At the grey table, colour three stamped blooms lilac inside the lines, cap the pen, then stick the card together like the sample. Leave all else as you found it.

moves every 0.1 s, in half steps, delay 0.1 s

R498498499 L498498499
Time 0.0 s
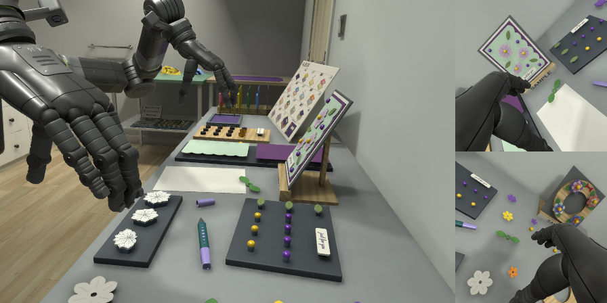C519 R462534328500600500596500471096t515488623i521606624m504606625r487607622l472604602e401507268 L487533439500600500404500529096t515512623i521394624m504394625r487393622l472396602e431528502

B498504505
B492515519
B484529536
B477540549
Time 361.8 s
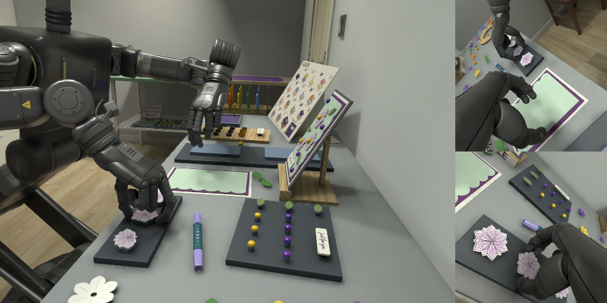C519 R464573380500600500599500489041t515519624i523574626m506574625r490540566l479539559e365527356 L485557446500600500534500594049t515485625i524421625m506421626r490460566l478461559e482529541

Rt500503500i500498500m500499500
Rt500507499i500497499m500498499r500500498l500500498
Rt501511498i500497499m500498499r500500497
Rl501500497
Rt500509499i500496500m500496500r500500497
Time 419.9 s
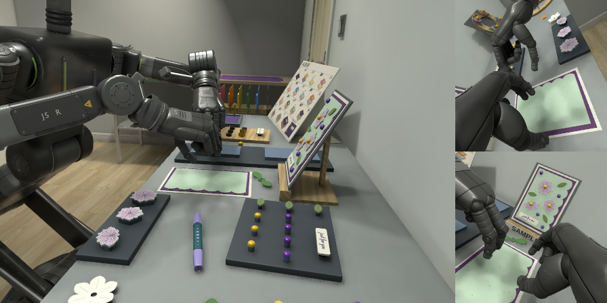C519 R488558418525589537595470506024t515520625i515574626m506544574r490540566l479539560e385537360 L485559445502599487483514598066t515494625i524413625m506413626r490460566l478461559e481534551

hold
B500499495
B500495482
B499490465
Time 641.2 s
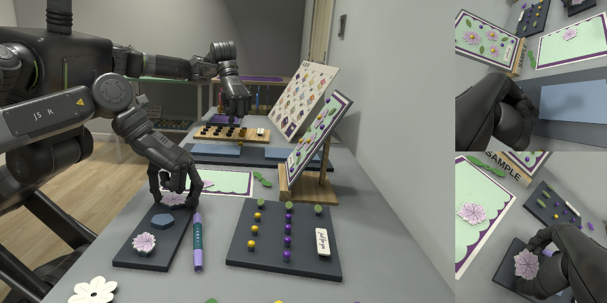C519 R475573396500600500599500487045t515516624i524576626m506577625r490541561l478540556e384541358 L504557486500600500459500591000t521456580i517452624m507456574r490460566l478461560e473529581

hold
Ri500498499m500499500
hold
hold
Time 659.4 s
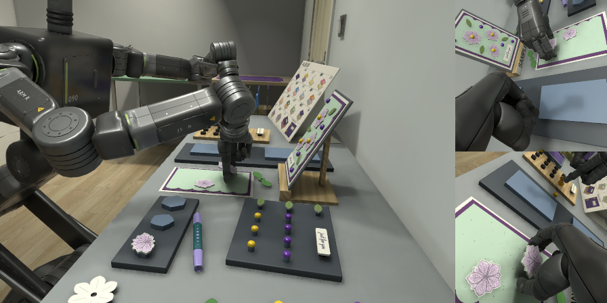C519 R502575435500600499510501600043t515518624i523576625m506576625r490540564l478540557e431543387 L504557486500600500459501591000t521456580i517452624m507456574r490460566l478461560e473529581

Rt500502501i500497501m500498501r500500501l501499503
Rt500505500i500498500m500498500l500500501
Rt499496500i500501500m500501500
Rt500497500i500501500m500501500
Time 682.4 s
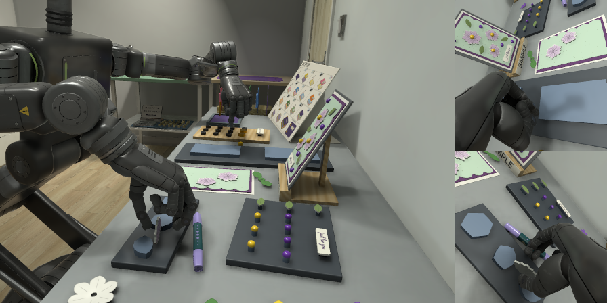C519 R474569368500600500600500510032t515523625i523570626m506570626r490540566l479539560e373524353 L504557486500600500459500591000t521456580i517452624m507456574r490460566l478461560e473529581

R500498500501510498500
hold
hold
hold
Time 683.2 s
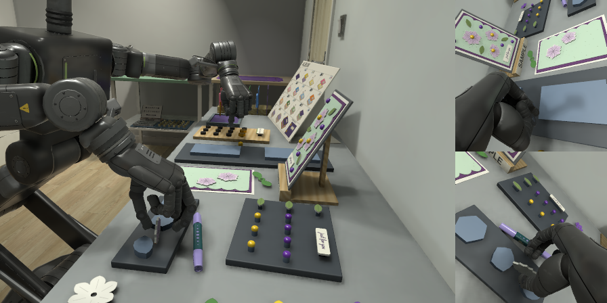C519 R474569368501600500600499507032t515523625i523570626m506570626r490540566l479539560e373524353 L504557486500600500459500591000t521456580i517452624m507456574r490460566l478461560e473529581

hold
R499496502499502502500t500504500i500496500m500497500
R499496502499506502500t500507500i500493500m500494500
R496498503
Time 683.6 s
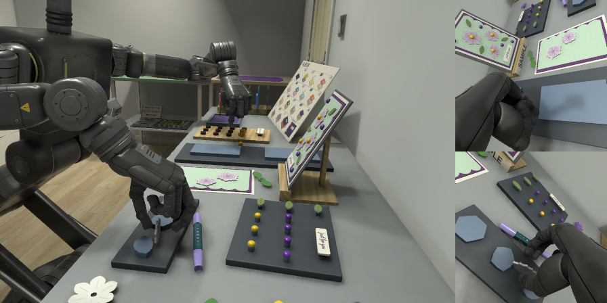C519 R474569367500600500600500505026t515526625i523567626m506568626r490540566l479539560e373524353 L504557486500600500459500591000t521456580i517452624m507456574r490460566l478461560e473529581

R495498502t500506500i500493500m500494500
R493498501t500502500i500498500m500497500
R493496501t501505499i500496499m500497499r500500499l500500499
R491496500t500502500i500498500m500497500r500500499l501500500
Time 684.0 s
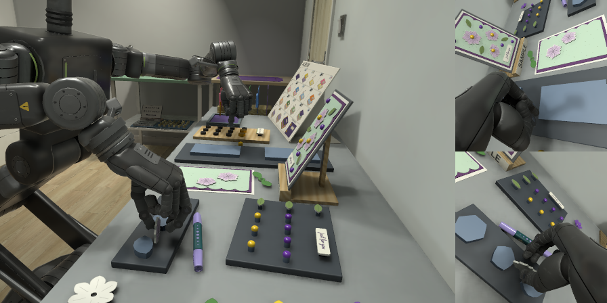C519 R473569367500600500600500505015t515532624i523562626m506562626r490540566l479539560e372524353 L504557486500600500459500591000t521456580i517452624m507456574r490460566l478461560e473529581

Rt500504499i500496499m500497499
R494498499t501508497i499495498m500495498r500500498l500500498
Rt500499500i500501500m501500500r500500501l500500501
Rt500498501m500501501r500500501l500500501
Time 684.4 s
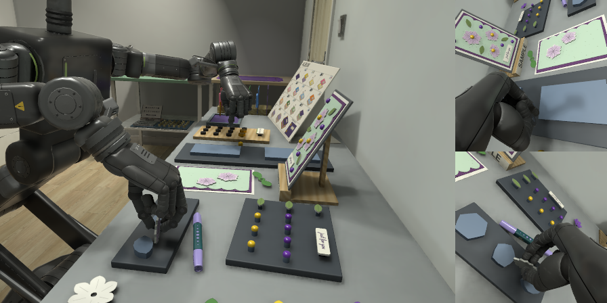C519 R472569367500600500600500505007t516537623i523558625m507559624r490540565l479539559e371523353 L504557486500600500459500591000t521456580i517452624m507456574r490460566l478461560e473529581

R498496504l500500501
hold
hold
hold
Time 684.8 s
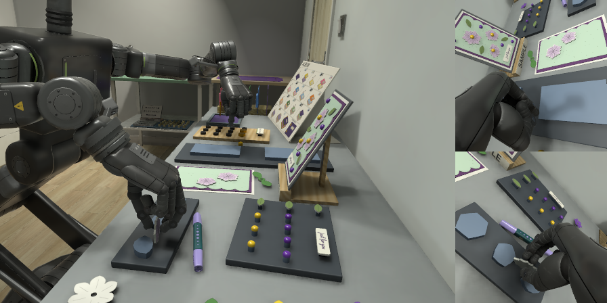C519 R472569367500600500600500505012t515534624i523560626m506560626r490540566l478539560e371523353 L504557486500600500459500591000t521456580i517452624m507456574r490460566l478461560e473529581

Rt500502500i500498500m500498500
Rt500506500i500494500m500495500
Rm500494500
R499498502t500505500i500494500m500494500
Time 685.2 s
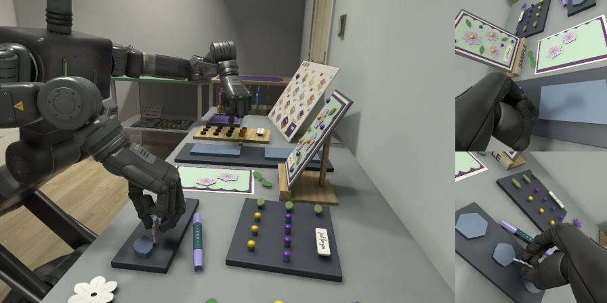C519 R472569367500600500600500505003t515538625i524556626m506556626r490540566l478539560e371523353 L504557486500600500459500591000t521456580i517452624m507456574r490460566l478461560e473529581

Rt500505500i500494500m500494500
Rt500502499i500498499m500499499
Rt500504498m500499498r500500498l501500498
Rr500500497
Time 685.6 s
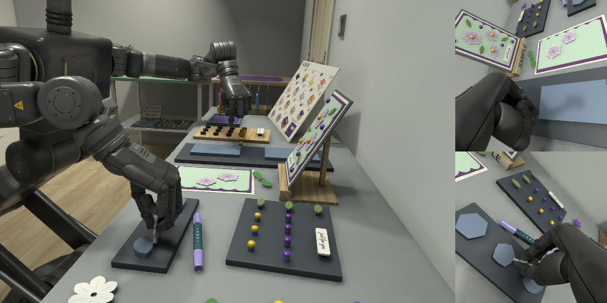C519 R472569367500600500600500505001t515538625i524554626m506554626r490540566l479539559e371523353 L504557486500600500459500591000t521456580i517452624m507456574r490460566l478461560e473529581

Rl501500497
Rr500501498
Ri499498499r500501498l500501498
hold
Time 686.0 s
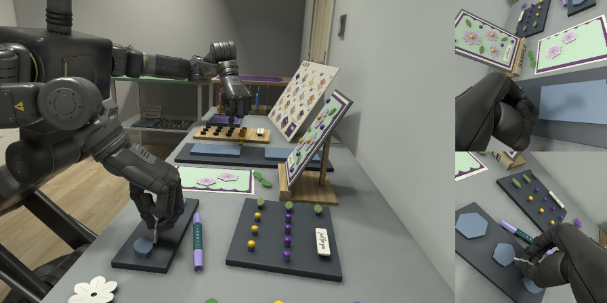C519 R472569367500600500600500505000t515539624i524555625m506555625r490541563l479539556e371523353 L504557486500600500459500591000t521456580i517452624m507456574r490460566l478461560e473529581

hold
R499494502
R499492502
R499490502
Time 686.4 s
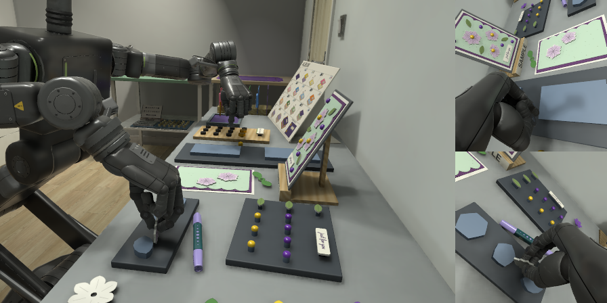C519 R472569367500600500600500505000t515539624i523554625m506555625r490541562l479540556e371523353 L504557486500600500459500591000t521456580i517452624m507456574r490460566l478461560e473529581

R499488502
R499484502
R499482502
R499478502
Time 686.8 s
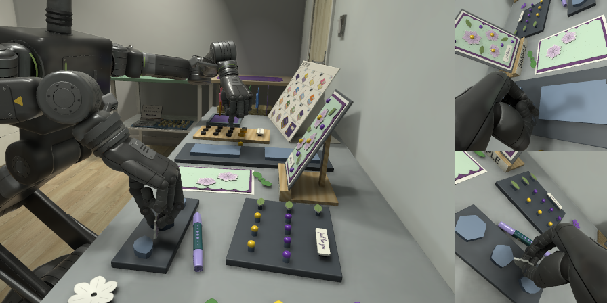C519 R472567367500600500600500505000t515539624i523554625m506555625r490541562l479540556e371523353 L504557486500600500459500591000t521456580i517452624m507456574r490460566l478461560e473529581

R499476502
R499476502
R498478504
hold
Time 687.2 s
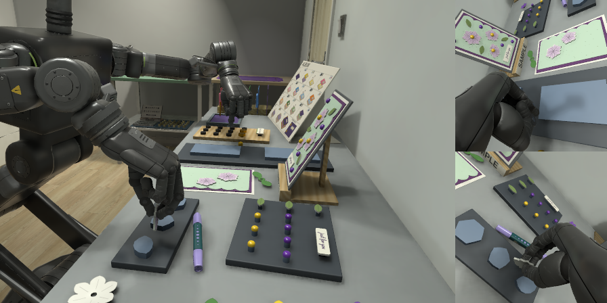C519 R472562367500600500600500505000t515539624i523554625m506555625r490541562l479540556e371522353 L504557486500600500459500591000t521456580i517452624m507456574r490460566l478461560e473529581

R499492502
hold
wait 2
R499498511501500498500
R501498521500500496500
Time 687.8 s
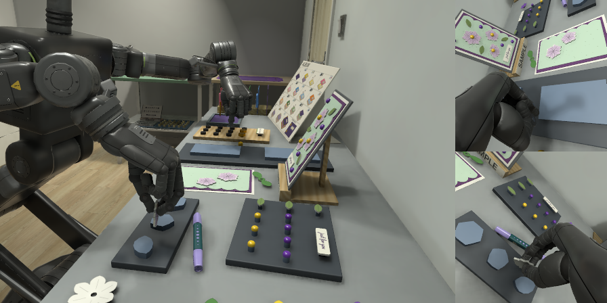C519 R473562368500600500600500505000t515539624i523554625m506555625r490541562l479540556e372522353 L504557486500600500459500591000t521456580i517452624m507456574r490460566l478461560e473529581

R501496537499500493500
R505496552499498488500
R508496572500498487500e503498499
R510498584499498484500
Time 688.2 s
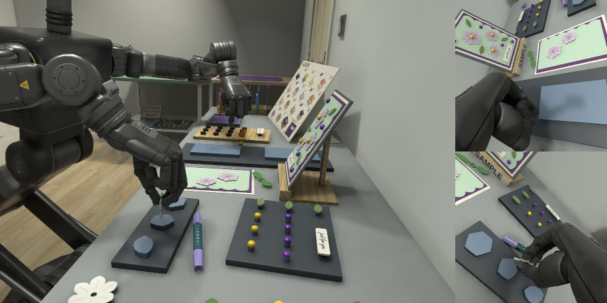C519 R474562377507600500600493505000t515539624i523554625m506555625r490541562l479540556e371522353 L504557486500600500459500591000t521456580i517452624m507456574r490460566l478461560e473529581

R512496594500496482500
R510498598501496480500
R510498598501496480500
R512500599501496480500
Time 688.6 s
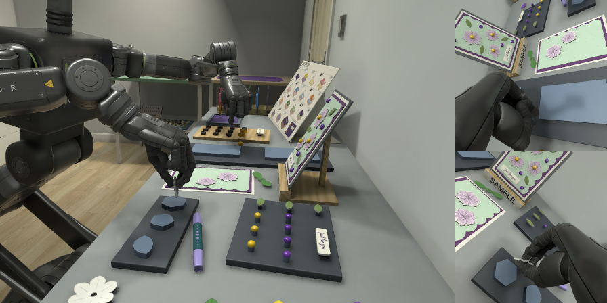C519 R477562396520598500598480508000t515539624i523554625m506555625r490541562l479540556e376524354 L504557486500600500459500591000t521456580i517452624m507456574r490460566l478461560e473529581

R512500599501496480500
R512502599501498480500
R512502599499498479500e559530512
R510502598499498479500
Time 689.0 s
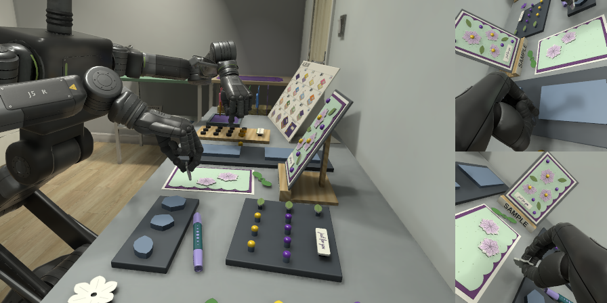C519 R481562419535594501593465510000t515539624i523554625m506555625r490541562l479540556e386530356 L504557486500600500459500591000t521456580i517452624m507456574r490460566l478461560e473529581

R511502596501496480500
R510506593501496480500t501503499i500499500m500498499
R510508584500498482500
R508512572501498485500
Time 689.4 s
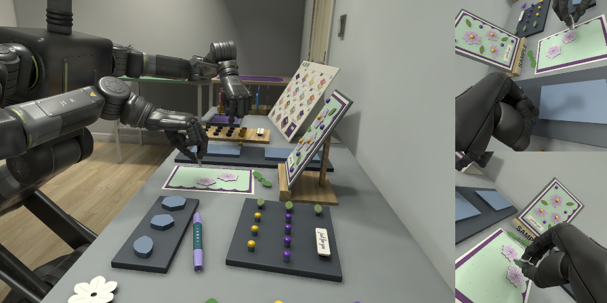C519 R483563437547588503588453511001t516539624i524555626m507555625r490541562l479540556e400540362 L504557486500600500459500591000t521456580i517452624m507456574r490460566l478461560e473529581

R506516553501498489500e537534528
R504520536499498493500
R502520519
R498518508501500498500
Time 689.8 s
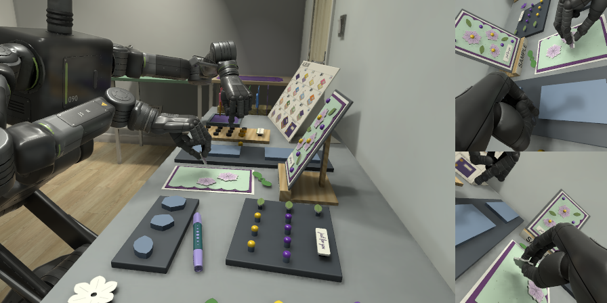C519 R484567444550586503585450512001t516539624i524555626m507555625r490541562l479540556e406546367 L504557486500600500459500591000t521456580i517452624m507456574r490460566l478461560e473529581

R497514501501500498500
R498510499
hold
hold
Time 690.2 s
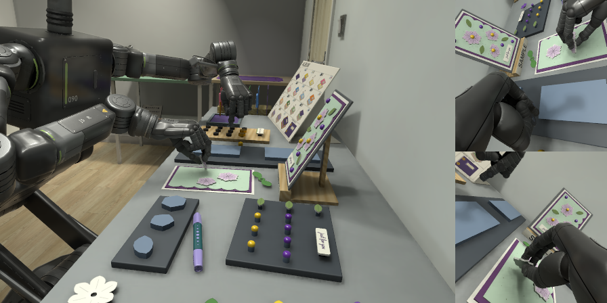C519 R485570444551586504585449512001t516539624i524555626m507555625r490541562l479540556e405548367 L504557486500600500459501591000t521456580i517452624m507456574r490460566l478461560e473529581

hold
hold
hold
R496498498
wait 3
R497502501t501507498i499496498m499497499r500500499
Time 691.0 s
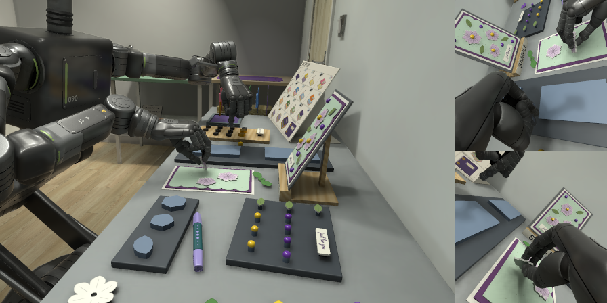C519 R484570443551586504585449512001t516539624i524555626m507555625r490541562l479540556e404548367 L504557486500600500459500591000t521456580i517452624m507456574r490460566l478461560e473529581

R495506502500500496500t502511497i499494498m499495498r500501497l500500498
R493508501
R493508501500500496500l500501498
R497504501r500501497l500501498
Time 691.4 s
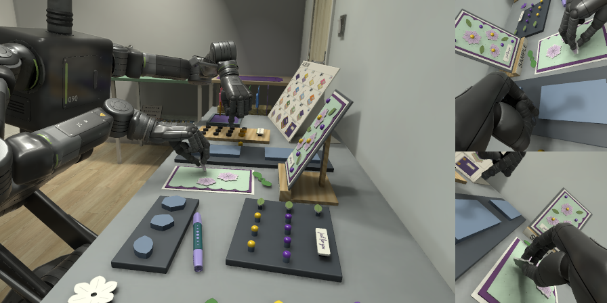C519 R484571444553585504584447512000t516541624i524554625m506554625r490542559l478540554e403549367 L504557486500600500459500591000t521456580i517452624m507456574r490460566l478461560e473529581

R498504499501500498500m500495498l500501498
R500502500i498494498l500501498
Rt501507497i499495498m500496498
Rt500502499i500499499m500499499l500500501
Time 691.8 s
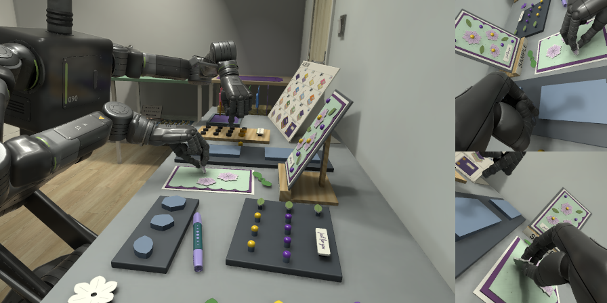C519 R484572444554584504583446512000t516540624i524554625m506554625r490542557l478542551e402550367 L504557486500600500459500591000t521456580i517452624m507456574r490460566l478461560e473529581

R500498500t500499500i500501500m500501500r500500501
R500496500t500499500i500502500m500502500
R502496501t500498500i500502500m500502500
Rt500497500i500503500m500503500
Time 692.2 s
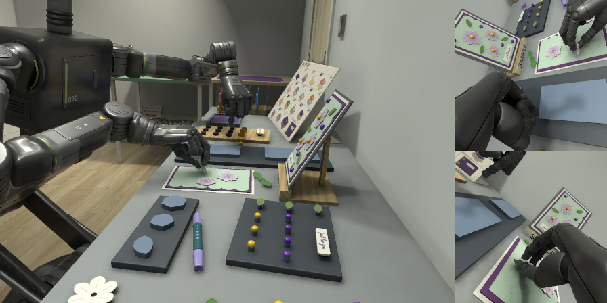C519 R484572444554584504583446512002t516539624i524556625m506556625r490542558l478541553e403550367 L504557486500600500459500591000t521456580i517452624m507456574r490460566l478461560e473529581

Rt500497500i500503500
Rt500497500
hold
hold
hold
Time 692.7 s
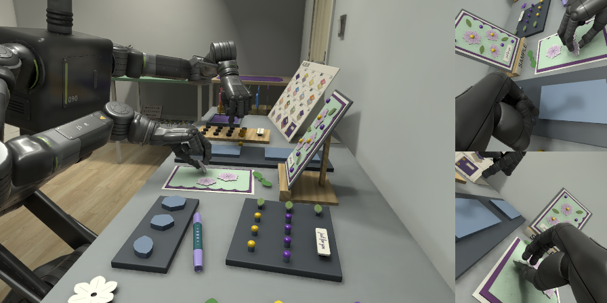C519 R484572444554584504583446512008t516535624i524559625m506558625r490542558l478541553e403550367 L504557486500600500459500591000t521456580i517452624m507456574r490460566l478461560e473529581

R502498501499500506500t500497500i500503500m500502500r500499501l500499501
R504498502498500512500t500496500m500504500r500500502
R504496502497500514500t500494500i500504500m500504500r500500502l501498503
R502498501496500516500t500495500m500503500r500497504l501498503
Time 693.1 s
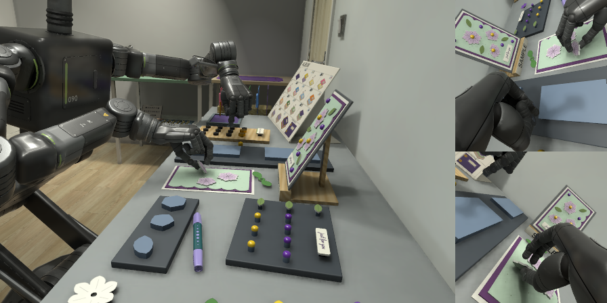C519 R485572444548588503587452513015t515532624i524561625m506561625r490542559l478540554e405548368 L504557486500600500459500591000t521456580i517452624m507456574r490460566l478461560e473529581

R502500501496500516500t500494500i500503500m500503500r500497504l501500502
R502500501496500516500t500494500i500503500m500504500r500498504l500500502e523478503
R500500500496500516500t500494500i500504500m500504500l500500502
R502500501498500517500t500495500i500504500m500504500
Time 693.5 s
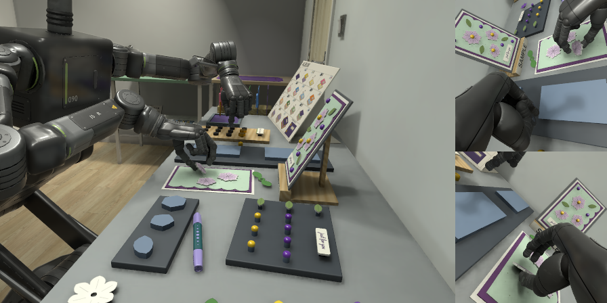C519 R485573444536593500592464514027t515524624i524566625m506566625r491539564l478539557e410544368 L504557486500600500459500591000t521456580i517452624m507456574r490460566l478461560e473530581

R502502501498500517500t499496500m500503500r500501501l500500502
R502502501496500516500t499495500i500504500m500504500r500501501
R502502501496500516500r500501501
R502502501497500514500r499500501
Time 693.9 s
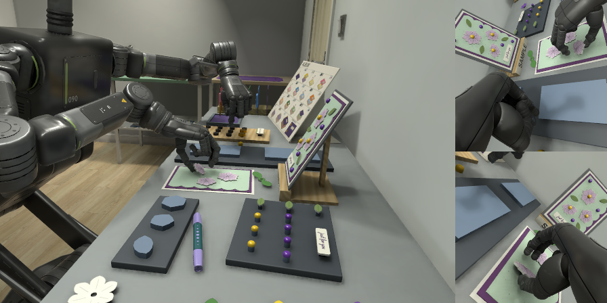C519 R485574444526596499595474514034t515520624i524570625m506570625r491540565l478539559e414542370 L504557486500600500459501591000t521456580i517452624m507456574r490460566l478461560e473529581

R502502501500500509500t500499501
Rt500500501
R498500499t500501501
Rt501501500
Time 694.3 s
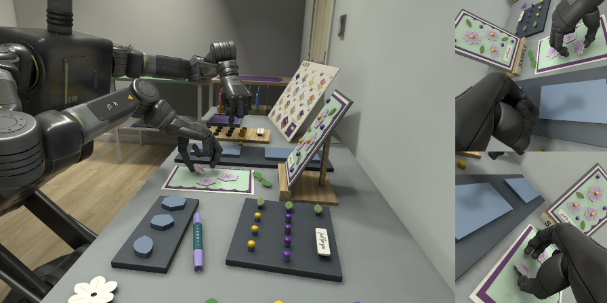C519 R485574444522597499596478515035t514520625i524570625m506570625r490540566l478539559e415541370 L504557486500600500459501591000t521456580i517452624m507456574r490460566l478461560e473529581

Rt501502500
R496502498499500502500t501501500i500496500m500495500
R493502496498500504500
R493502496499500506500i500496500m500495500
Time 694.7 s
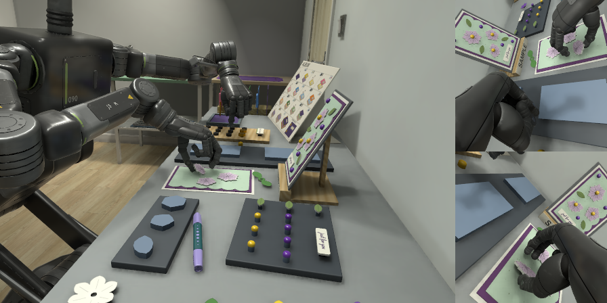C519 R485574444521598498597480515030t515523624i524568625m506567625r490540566l478539559e415540370 L504557486500600500459500591000t521456580i517452624m507456574r490460566l478461560e473530581

R493502496498500508500i500496500m500496500
R495502497498500508500t500503500i500499500m500499500
R494504499498500508500t500507499i499498500m500498499r500501498l501500499
Rt500510498i499497499m500497498r500500497l501500497
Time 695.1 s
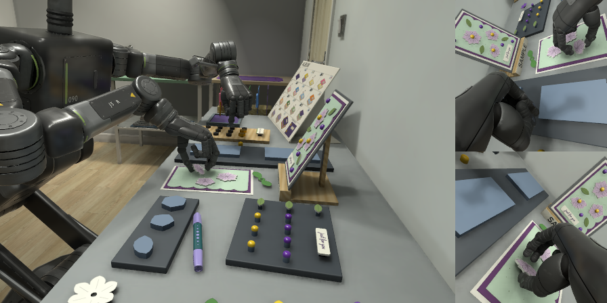C519 R484575443515599497598486515023t516526624i524565625m506564625r490540565l478539559e416539371 L504557486500600500459501591000t521456580i517452624m507456574r490460566l478461560e473529581

hold
R498500499500500500500t500508498i500495499m500496499r500500497
Rt500504499i500497499r500500497l501501498
Rt500501500i500499500m500498500l501501498
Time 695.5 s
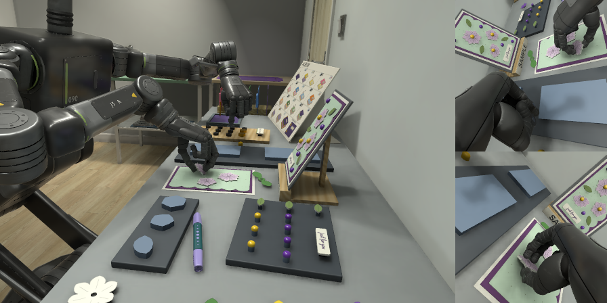C519 R484575443514599497598487515012t516534622i523561624m506561624r490540562l479540556e416539371 L504557486500600500459501591000t521456580i517452624m507456574r490460566l478461560e473529581

Rt500501500i500499500m500497500r500500497l500501498
Rt500502500l500500498
Rt500502500
R496500500t500501500m500500499r500500501l501500500
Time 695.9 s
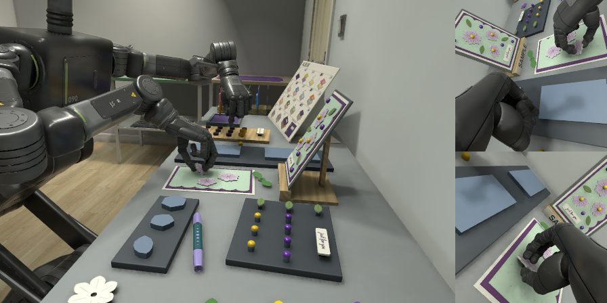C519 R484575443514599497598487515012t516534623i523560624m506560624r490540559l479540553e416539371 L504557486500600500459501591000t521456580i517452624m507456574r490460566l478461560e473529581

R494500499499500502500t500499500i500501500m500501500l501500501
R492500498i500502500m500502500
R493500501501500503500t500498500m500502500l500500501
R494500499i500502500
